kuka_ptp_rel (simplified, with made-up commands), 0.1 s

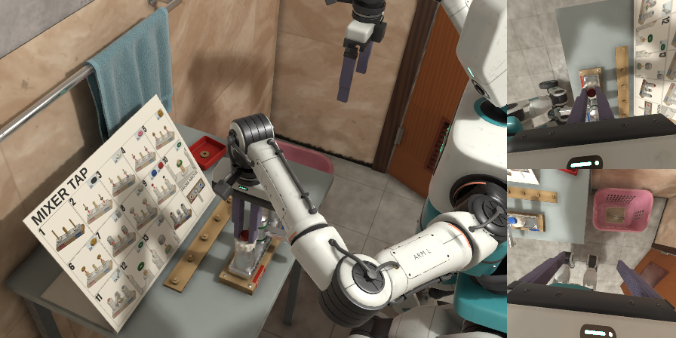R joints 128 25 -91 92 125 -103 71, 389 -86 269, 0 0 -100, 0 -100 0, 128. L joints 111 63 -93 98 101 -104 -51, 444 354 142, 0 0 -100, 100 5 0, 21. Torso joints 197. Camera 167 950 942, 30 -66 -69, -89 -45 4

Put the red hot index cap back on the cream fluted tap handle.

R: PTP_REL {A1 0.01, A2 0.03, A3 0.01, A4 0.05, A5 0.01, A6 0.01, A7 0.02}
L: GRIP(33.6)
